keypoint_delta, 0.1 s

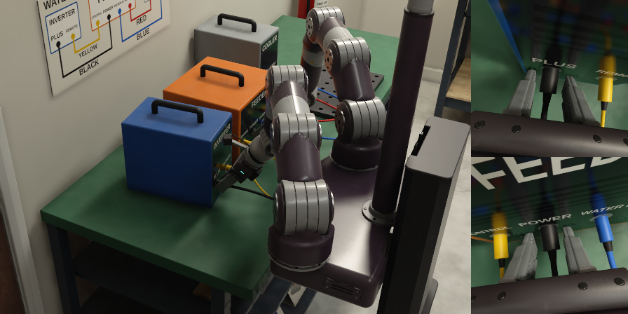R 96 1066 1747, -57 77 29, 46 1 89, 38. L -13 1066 1471, -57 79 21, 35 0 94, 38. Base. Camera 2019, 1 55 83, 100 -2 0

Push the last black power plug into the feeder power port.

R500499501500501499500501499 L500500501500500499500500499 B500500500
